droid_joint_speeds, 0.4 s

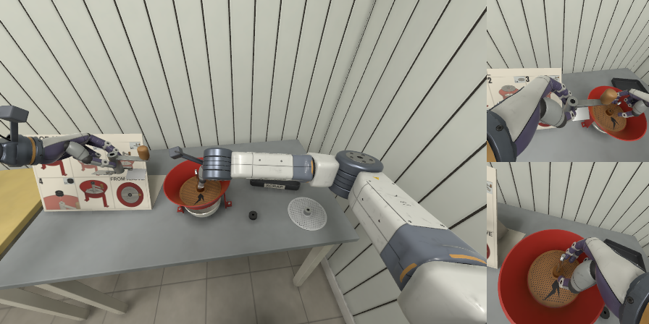R joints 75 17 -83 104 36 -80 106, 557 77 945, 8 38 -92, 98 -20 0, 39, tips 15 21 124, 24 75 125, 6 75 125, -10 40 65, -21 39 59. L joints 49 78 -37 110 95 -53 44, 541 300 1075, 5 -64 -77, -100 -8 0, 16, tips 14 -31 124, 23 -62 125, 7 -63 125, -10 -43 56, -22 -42 50. Torso joints 678. Base. Camera 133 -10 1397, 74 -9 -67, -13 -99 0

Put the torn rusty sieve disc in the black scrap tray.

[-0.09, -0.08, -0.08, -0.13, -0.12, 0.09, 0.04, 0.56, 0.000, 0.000, 0.000, 0.000, 0.000, 0.000, 0.000, 0.003, 0.002, 0.000, 0.000, 0.003, 0.000, 0.000, 0.000, 0.01, 0.00, 0.00, 0.00, 0.00, -0.01, 0.00, 0.99, 0.004, 0.000, 0.000, 0.000, 0.000, 0.000, 0.000, 0.000, 0.000, 0.000, 0.000, 0.000, 0.000, 0.000, 0.000, -0.003, 0.000, 0.000, 0.000]
